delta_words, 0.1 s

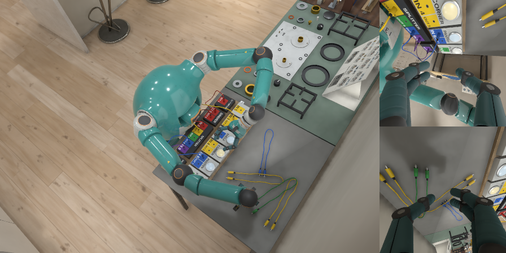R 88 1347 357, 5 95 31, -71 -19 68, 28, tips 0 -24 146, 12 22 146, -12 21 146. L -17 1277 595, -71 64 -29, 52 19 -83, 50, tips 0 34 145, 12 -33 147, -12 -33 146. Base. Camera 1475, -12 87 48, 99 13 0

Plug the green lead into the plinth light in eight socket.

R right 13 down 48 near 15 tipnear 11 cw 6 tipleft 3t500499499i500500500m500501500 L right 0 open 1t500500500i500500500m500500500
